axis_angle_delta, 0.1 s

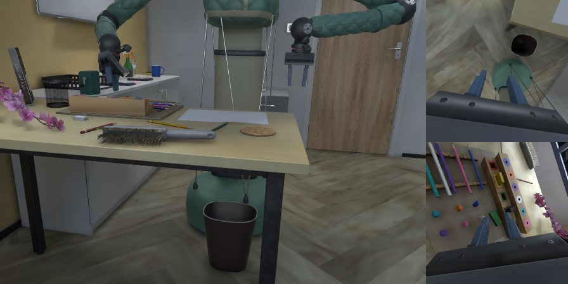R 623 -392 831, 64 34 -69, 76 -13 64, 33. L 382 291 842, 0 0 -100, 0 -100 0, 46. Base. Camera 1739 190 958, -95 -17 -27, -18 98 2

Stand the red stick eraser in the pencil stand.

right position: -1.2 -2.3 -1.2; rotation: 0.71 0.49 -0.50 21.9
left position: 0.0 0.0 0.0
base: 0.0 0.0 0.0
